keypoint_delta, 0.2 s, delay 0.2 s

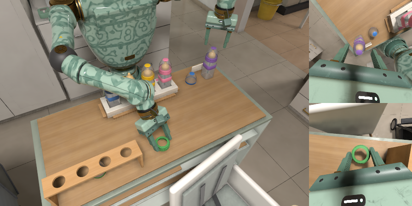R 26 657 384, 35 87 -35, -71 0 -71, 54. L 255 501 765, 0 100 -1, -95 0 30, 66. Base. Camera 725, 0 76 65, 100 0 0

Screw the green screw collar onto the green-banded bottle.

R447437557500501553552501529 L500500500 B500500500
